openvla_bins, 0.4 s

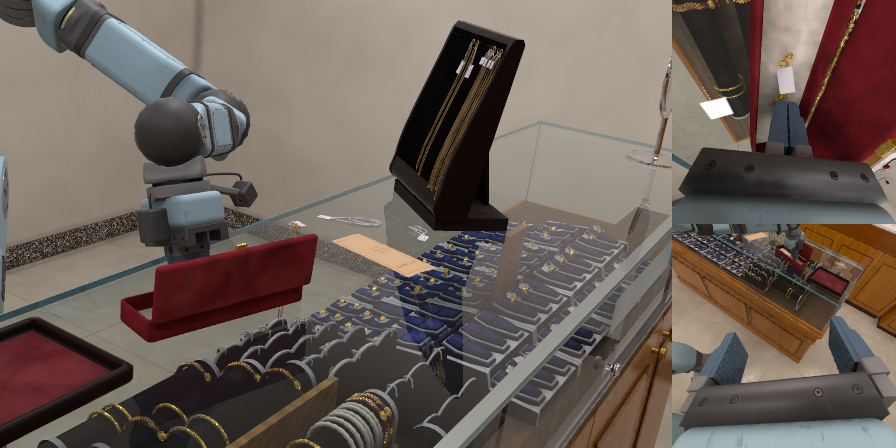R -810 -248 891, 91 41 10, 9 3 -100, 94. L -160 70 904, 13 99 8, 66 -2 -75, 0. Camera 421, 10 -94 -34

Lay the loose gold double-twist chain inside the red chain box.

128 128 128 128 128 128 255 127 132 128 128 128 128 0
